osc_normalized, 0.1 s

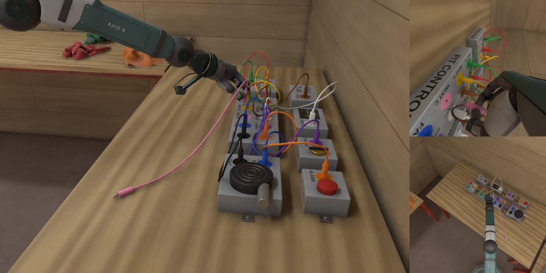R 616 -657 104, -2 -77 -63, 100 -6 3, 0, tips 18 36 106, 18 57 108, 6 45 63. Base. Camera -334 -837 481, 84 27 -46, 31 -95 0

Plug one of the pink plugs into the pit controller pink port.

[0.003, -0.010, 0.003, -0.022, 0.023, 0.015, 1.00, 0.000, 0.000, 0.000, 0.000, 0.000, 0.000, 0.000, 0.000, 0.000, 0.000, 0.000, 0.000]
